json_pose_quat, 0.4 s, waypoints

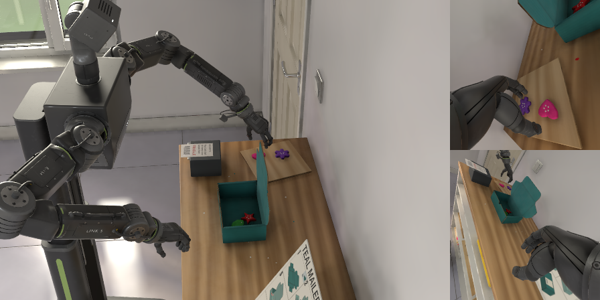R 298 -299 217, 4 4 -100, 74 67 5, 36, tips 13 15 104, 17 64 105, 4 63 105, -11 64 102, -23 66 92. L 509 376 81, 11 18 -98, -84 55 0, 61, tips 12 -2 105, 20 -76 106, 5 -77 105, -8 -34 56, -18 -33 50. Base. Camera 548 -1411 1397, -7 79 -60, 100 8 -2
{"right": {"position": [0.298, -0.299, 0.217], "rotation": [0.010, 0.407, 0.913, 0.024], "gripper": 0.036, "thumb": [0.013, 0.015, 0.104], "index": [0.017, 0.064, 0.105], "middle": [0.004, 0.063, 0.105], "ring": [-0.011, 0.064, 0.102], "little": [-0.023, 0.066, 0.092]}, "left": {"position": [0.509, 0.376, 0.081], "rotation": [0.092, -0.472, 0.875, 0.051], "gripper": 0.061, "thumb": [0.012, -0.002, 0.105], "index": [0.020, -0.076, 0.106], "middle": [0.005, -0.077, 0.105], "ring": [-0.008, -0.034, 0.056], "little": [-0.018, -0.033, 0.050]}, "base": [0.000, 0.000, 0.000]}

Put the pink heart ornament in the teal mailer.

{"right": {"gripper": 0.037, "thumb": [0.012, 0.014, 0.105], "index": [0.017, 0.063, 0.105], "ring": [-0.011, 0.063, 0.102]}, "left": {"position": [0.507, 0.372, 0.019], "thumb": [0.013, -0.003, 0.105], "index": [0.020, -0.077, 0.106], "little": [-0.018, -0.033, 0.051]}}
